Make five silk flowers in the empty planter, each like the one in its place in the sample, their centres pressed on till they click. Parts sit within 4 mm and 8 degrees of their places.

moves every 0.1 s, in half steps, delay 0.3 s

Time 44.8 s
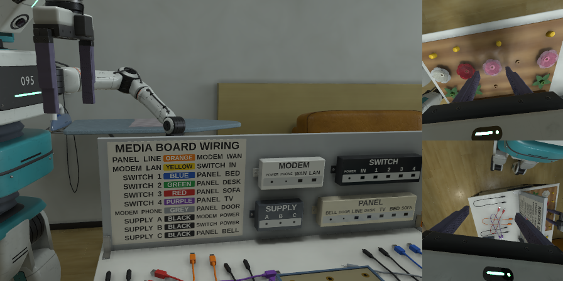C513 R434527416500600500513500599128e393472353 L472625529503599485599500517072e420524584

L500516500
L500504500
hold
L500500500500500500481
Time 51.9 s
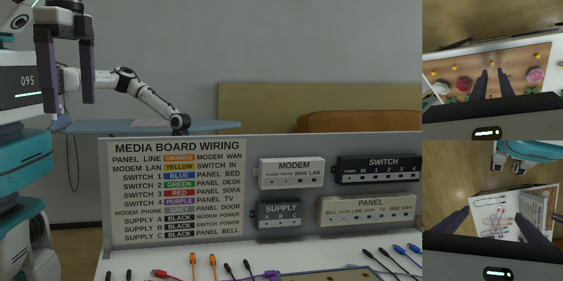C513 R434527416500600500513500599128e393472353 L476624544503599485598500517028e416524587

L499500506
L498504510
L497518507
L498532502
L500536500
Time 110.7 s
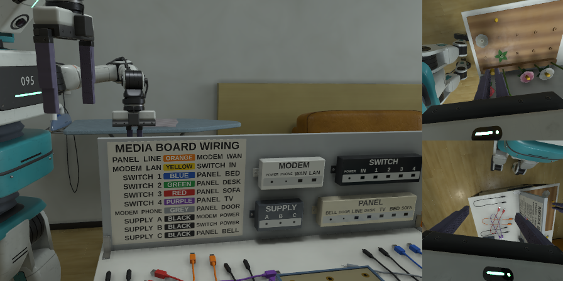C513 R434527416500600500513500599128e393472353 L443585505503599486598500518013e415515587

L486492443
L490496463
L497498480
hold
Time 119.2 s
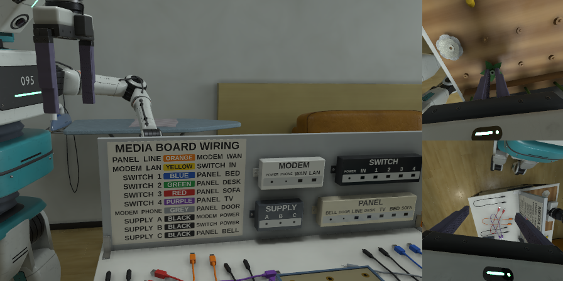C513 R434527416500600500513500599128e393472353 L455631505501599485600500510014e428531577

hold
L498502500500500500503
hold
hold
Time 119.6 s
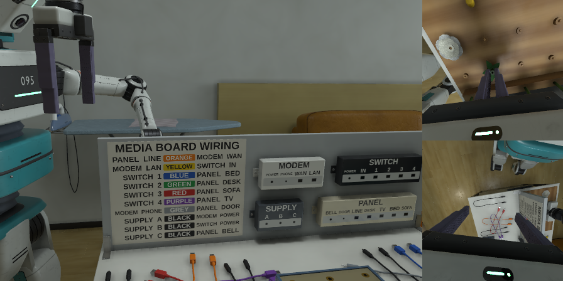C513 R434527416500600500513500599128e393472353 L455631505501599485600500510011e428531577

hold
hold
hold
hold
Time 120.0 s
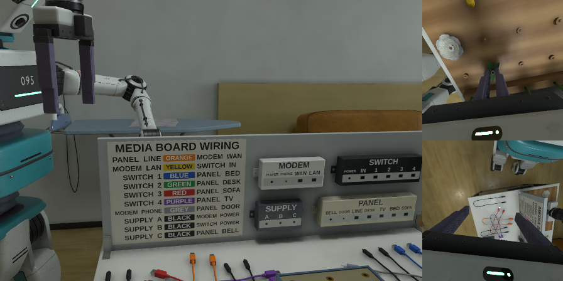C513 R434527416500600500513500599128e393472353 L455631505502599485600500510014e428531577

hold
hold
hold
hold
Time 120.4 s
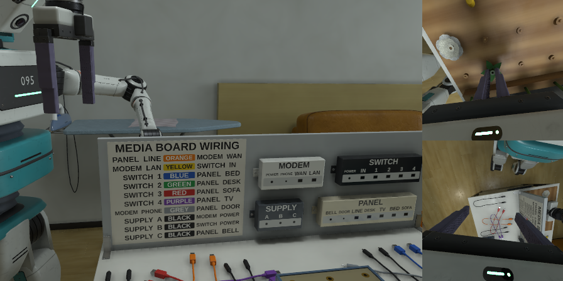C513 R434527416500600500513500599128e393472353 L455631505502599485600500510014e428531577

hold
hold
hold
hold
hold
L500500500500500500508
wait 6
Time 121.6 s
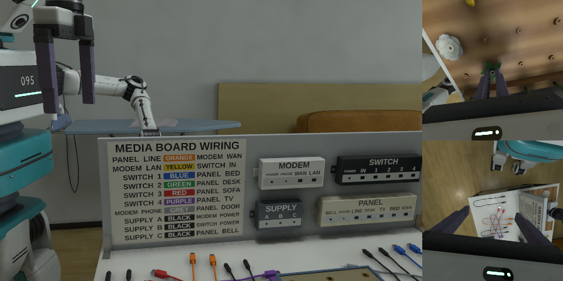C513 R434527416500600500513500599128e393472353 L455631505502599485600500510020e428531577

hold
L500500500500500500490
hold
hold
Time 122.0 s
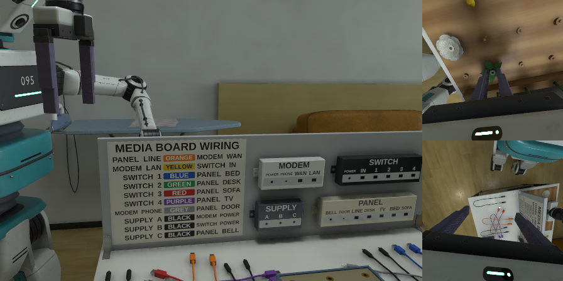C513 R434527416500600500513500599128e393472353 L455631505501599485600500510022e428531577

hold
hold
hold
hold
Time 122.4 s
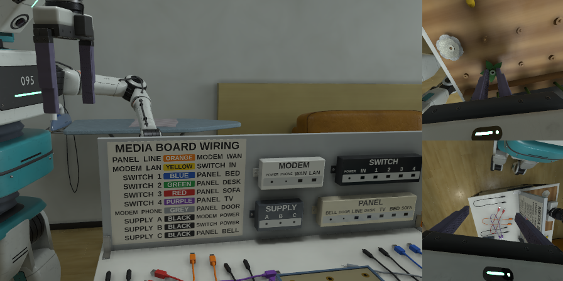C513 R434527416500600500513500599128e393472353 L455631505502599485600500510015e428531577

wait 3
L500480500
L502456498
L508432497
L514418496500498500500
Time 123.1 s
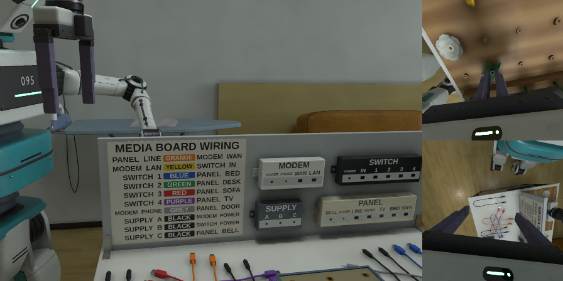C513 R434527416500600500513500599128e393472353 L455631505502599485599500510013e428531577

L521408495e500460502
L523404493500498502500e504458501
L523402493500496502500e503462495
L523400493e503464495
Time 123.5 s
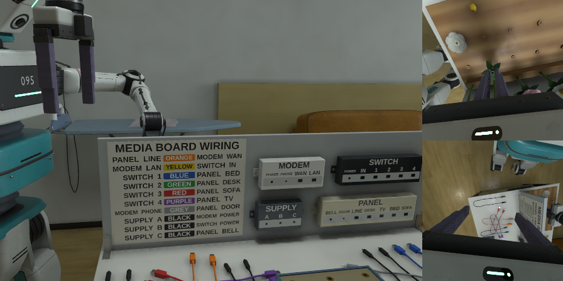C513 R434527416500600500513500599128e393472353 L457615504502599485599500511013e426526579

L523400493500496500500e503464495
L523402491500496500500e508460487
L523404489
L522406483502496500500
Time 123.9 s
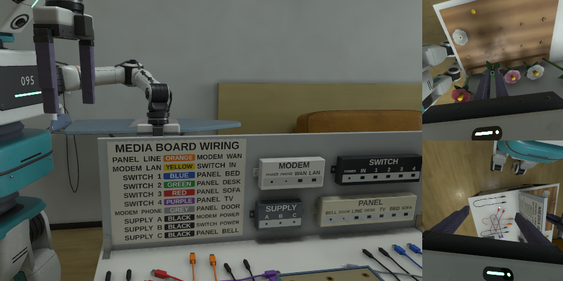C513 R434526416500600500513500599128e393472353 L463592502502599485599500513013e426517579

L513426468
L505452453500496502500
L499476454
L497490464
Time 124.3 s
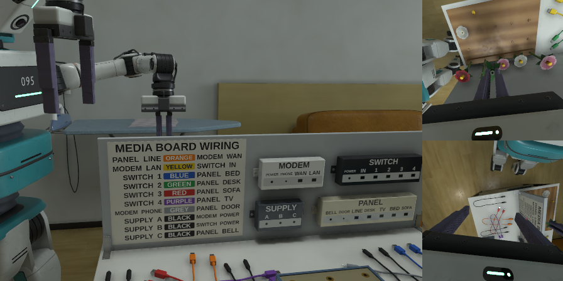C513 R434526416500600500513500599128e393472353 L467571499503599485599499516013e428509575

L497498482
hold
hold
hold
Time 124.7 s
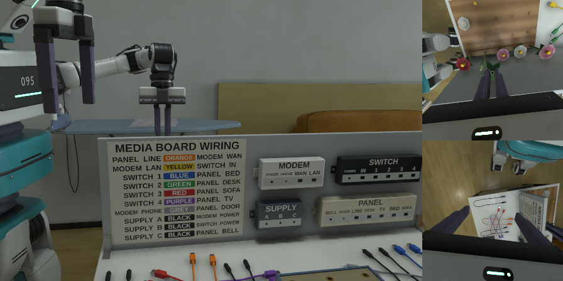C513 R434527416500600500513500599128e393472353 L467566490502599486598501517013e434505568

L483502492
L466504487
L459508484
L459514484e500496500
L474526490500500500500
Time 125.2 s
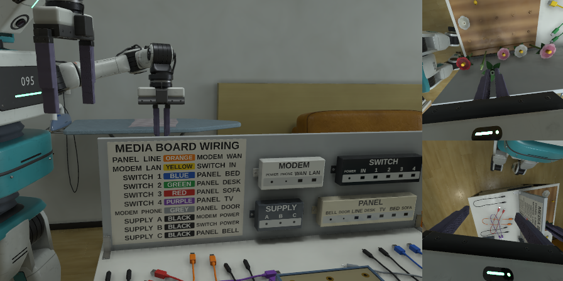C513 R434527416500600500513500599128e393472353 L465567489502599485598501517013e434505568

L492534497
L498532500
L500524500
L500518500
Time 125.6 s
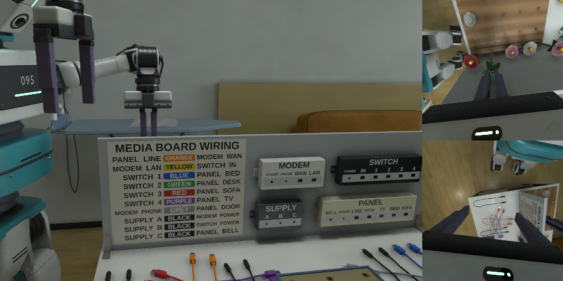C513 R434526416500600500513500599128e393471353 L458570486503599486598500518013e434505568

L500516500
L500512500
hold
hold
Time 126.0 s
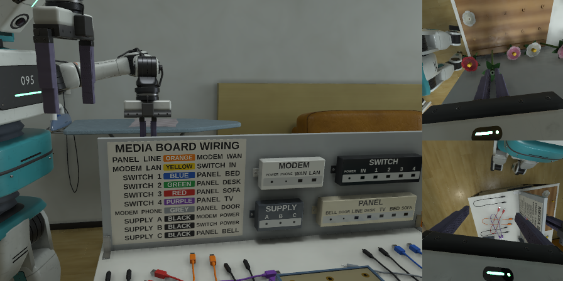C513 R434527416500600500513500599128e393471353 L457576486502599485598500517013e435507568

hold
L503508506
L505516509
L505522509
L503520508500500500511
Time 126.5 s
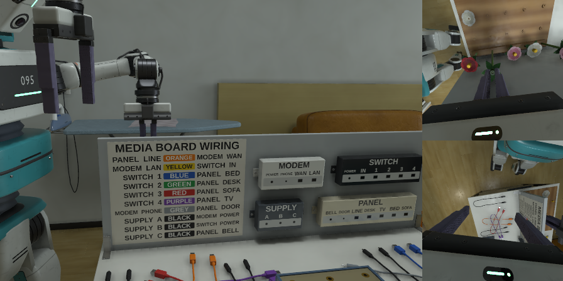C513 R434527416500600500513500599128e393471353 L457577486503599485598500518013e435508568

L503508506
hold
hold
hold
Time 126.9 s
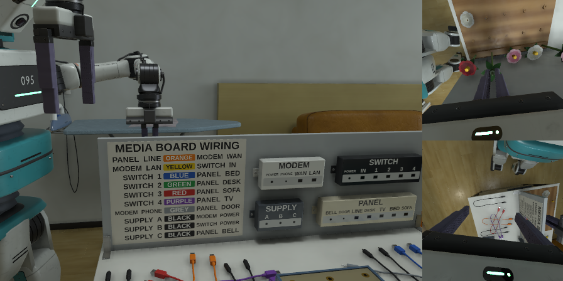C513 R434527416500600500513500599128e393472353 L458581488503599485598500518013e434510569

hold
L500498500
L500480500
L498462502
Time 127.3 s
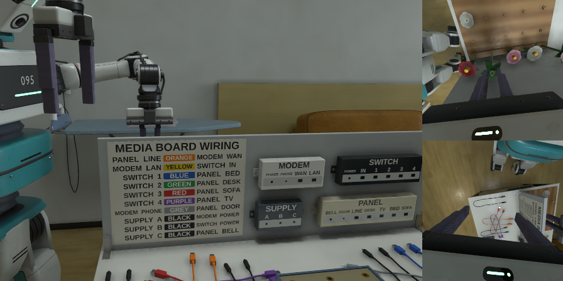C513 R434527416500600500513500599128e393471353 L458581488503599485598500518024e434510570

L483458521500504500500e480480517
L464466544500508500540e461486538
L450494560500510500540
L445524567500512502540
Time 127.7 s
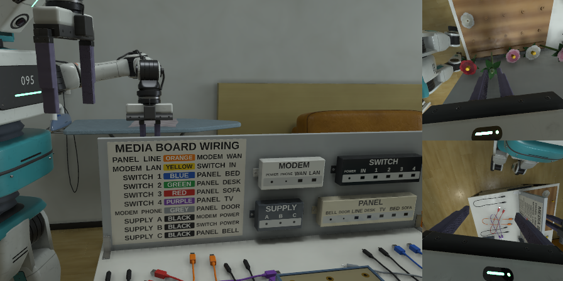C513 R434527416500600500513500599128e393471353 L458577489503599485598500518024e433509570

L449552562500514502540
L457570551500514502520
L465582539500512500500
L471588535502512500500
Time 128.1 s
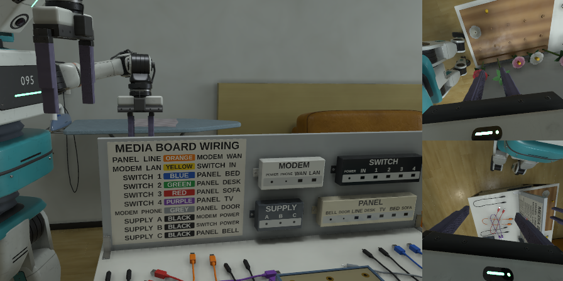C513 R434527416500600500513500599128e393472353 L448575501502599485599500510052e422510581

L472590532502512500500
L474590530500512500500
L474590530500512500500e476516514
L476586530500512500500e481516507
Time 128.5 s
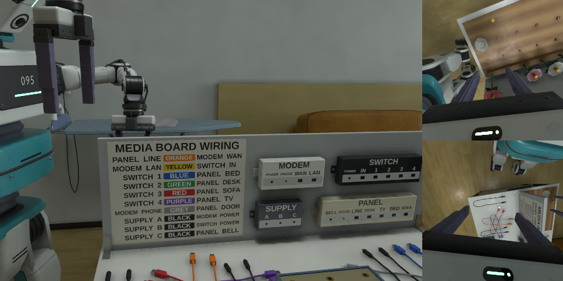C513 R434526416500600500513500599128e393472353 L440593510500599485600500500072e412518589

L480576527500510500500e485516506
L481564523500508500500
L487548518500506500500
L490532512500504500500
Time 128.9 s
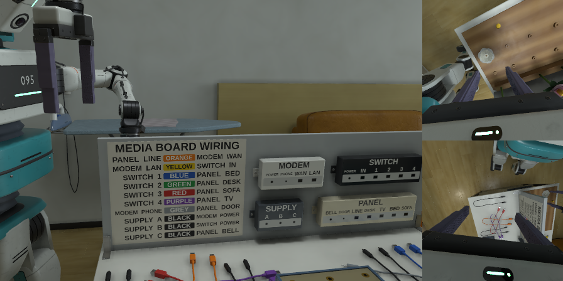C513 R434526416500600500513500599128e393471353 L434613517498599485600500490072e406523592

L495516507
hold
hold
hold
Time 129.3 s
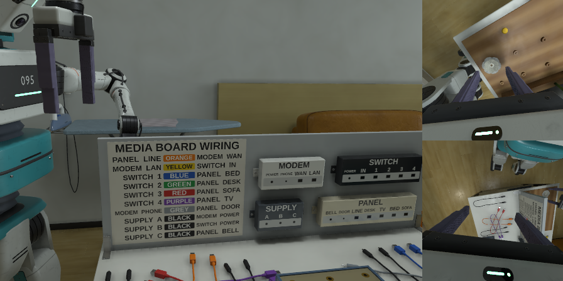C513 R434527416500600500513500599128e393471353 L431624521497599485599500485072e404526593

L501500504
L501502510
L499516508
L498532502
L500534498
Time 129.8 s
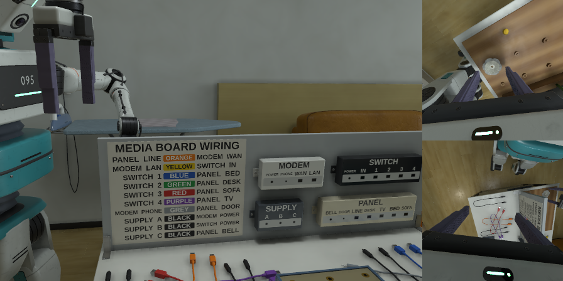C513 R434527416500600500513500599128e393471353 L431625522497599485599500485072e404526593

L500530500
L500518500
hold
hold
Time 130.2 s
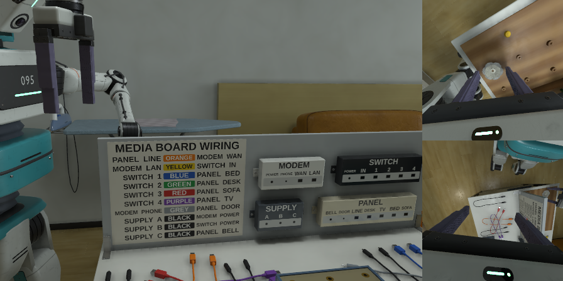C513 R434527416500600500513500599128e393471353 L431630523497599485599500485072e405527592

L500498500500500500481
hold
L500500500
hold
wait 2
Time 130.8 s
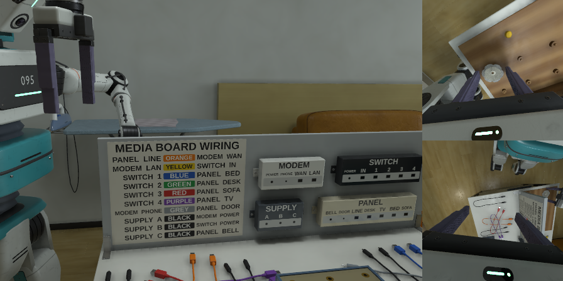C513 R434527416500600500513500599128e393471353 L431632523497599485599500485072e406528592

hold
hold
L500502500
hold
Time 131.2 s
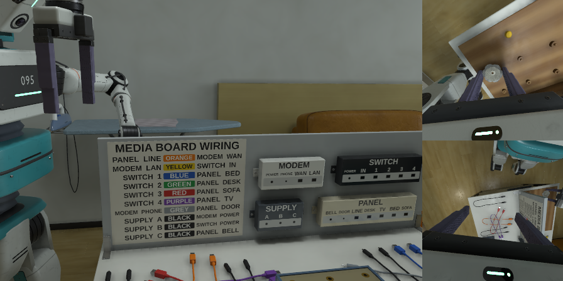C513 R434527416500600500513500599128e393471353 L431632523497599485599500485054e406528592

hold
hold
L500480500
L500458500
L500442500
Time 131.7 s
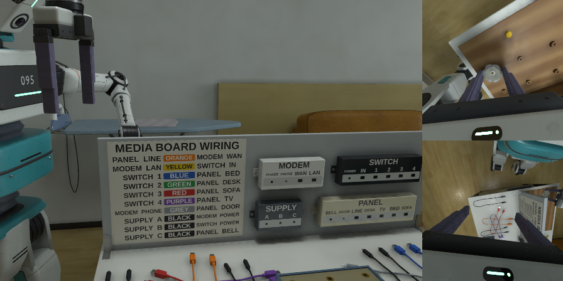C513 R434527416500600500513500599128e393471353 L431632523497599485599500485053e406528592

L500432500
L500428500
L500430498
L501430496
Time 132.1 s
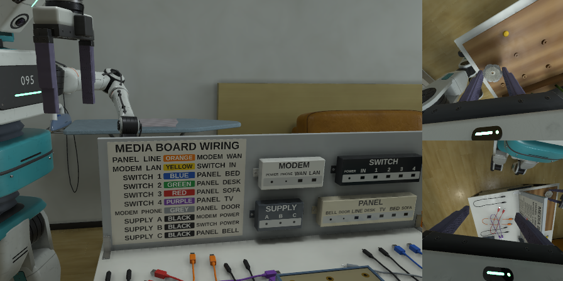C513 R434527416500600500513500599128e393471353 L431622523498599485599500485053e402526594

L505430491
L510432482500498500500
L514432474500494500500
Re500500500 L522432458500488500500e554476480
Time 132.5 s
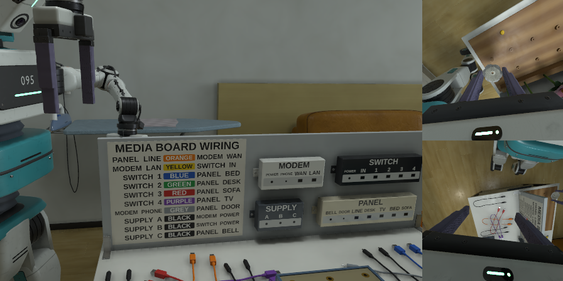C513 R434527416500600500513500599128e393471353 L431606522498599485599500485053e397523596

L530432443500482502500
L535434434500480502500
L536438428500482500500
L538442428500482500500
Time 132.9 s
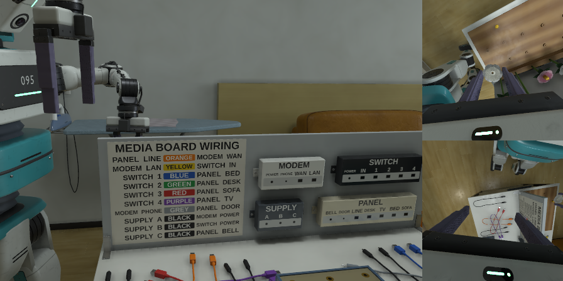C513 R434526416500600500513500599128e393471353 L434593516499599485600500490053e403519594

L536444430500482500500
L533448436498484500500e551460448
L527456448498486500500
L520468461500488498500
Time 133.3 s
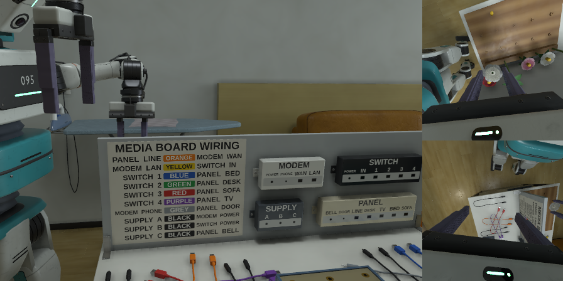C513 R434527416500600500513500599128e393471353 L443577499501599486600500507053e421511583

L514478474500492498500
L508490487
hold
L500500500
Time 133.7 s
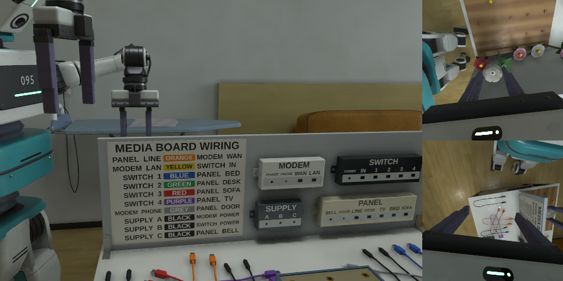C513 R434527416500600500513500599128e393471353 L449568488503599486599500517053e431504572

hold
hold
L521500505
L542502510
L542512510
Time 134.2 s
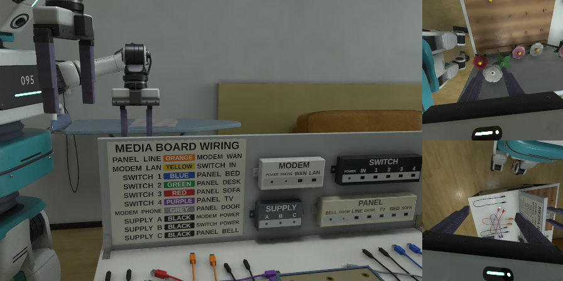C513 R434527416500600500513500599128e393471353 L449567487503599486598500518053e432503570

L531522506
L516530502
L504534501
L498530502
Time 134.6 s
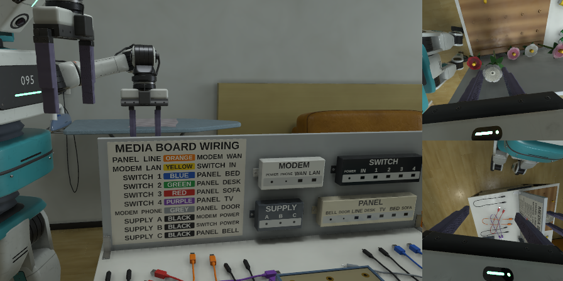C513 R434527416500600500513500599128e393471353 L456568489502599486598500518053e432505570

L500524500
L500520500
L500518500
L500512500
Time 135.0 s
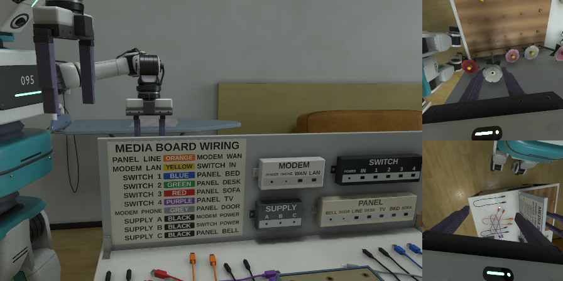C513 R434527416500600500513500599128e393471353 L458575489503599486598500518053e433508570

hold
hold
L500500500500500500514
hold
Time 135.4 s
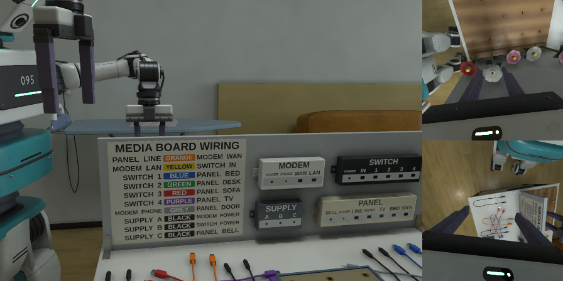C513 R434527416500600500513500599128e393471353 L458579489503599486598500518053e433510570

hold
hold
hold
hold
L500496500
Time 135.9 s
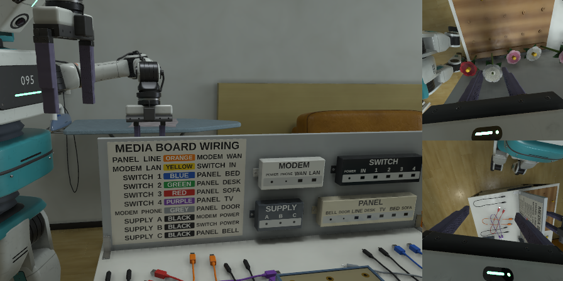C513 R434527416500600500513500599128e393471353 L458579489503599486598500518064e433510570

L500478500e498484498
L499464506
L493486533
L485518563500500500461
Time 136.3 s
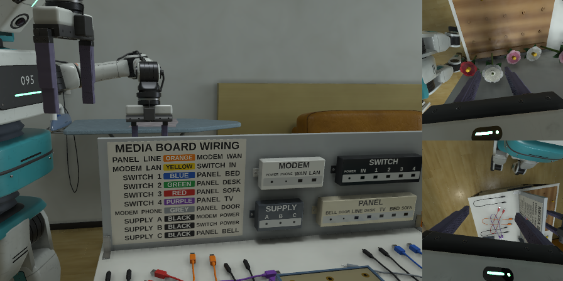C513 R434527416500600500513500599128e393471353 L458579489503599486598500518067e433509570

L481542578
L482554582
L482558582
L482558582
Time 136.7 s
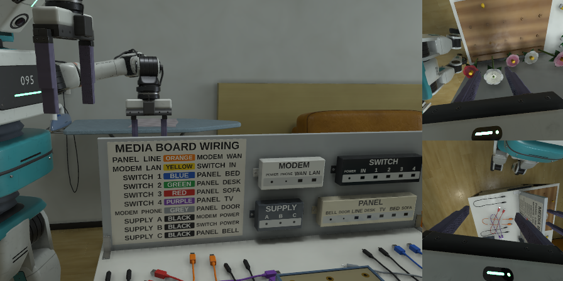C513 R434527415500600500513500599128e393471353 L456576496503599485598500518067e428509576

L482558584
L482558582
L481558580
L483562577
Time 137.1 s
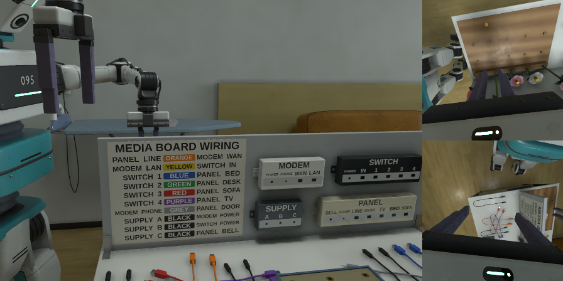C513 R434527416500600500513500599128e393472353 L452589515503599485598500518028e412517589

L486572567
L489582552
L493580533
L497570519500500500500
